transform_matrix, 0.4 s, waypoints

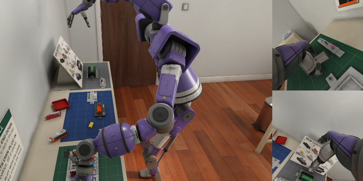R 480 -369 428, 0 0 -100, 100 0 0, 96, tips 15 -12 123, 21 106 124, 4 106 125, -13 107 122. L 468 571 9, 1 4 -100, -26 -96 -4, 16, tips 17 -25 106, 17 -69 108, 6 -44 74, -10 -40 66. Base. Camera 360 1001 773, -16 -84 -52, -98 17 4
right matrix: 0.000 1.000 0.002 0.480 1.000 0.000 0.001 -0.369 0.001 0.002 -1.000 0.428; gripper: 0.096; thumb: 0.015 -0.012 0.123; index: 0.021 0.106 0.124; middle: 0.004 0.106 0.125; ring: -0.013 0.107 0.122
left matrix: 0.965 -0.263 0.007 0.468 -0.263 -0.964 0.042 0.571 -0.004 -0.042 -0.999 0.009; gripper: 0.016; thumb: 0.017 -0.025 0.106; index: 0.017 -0.069 0.108; middle: 0.006 -0.044 0.074; ring: -0.010 -0.040 0.066
base: 0.000 0.000 0.000

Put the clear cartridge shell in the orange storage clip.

left gripper: 0.007; thumb: 0.018 -0.030 0.106; index: 0.018 -0.060 0.108; ring: -0.010 -0.040 0.065
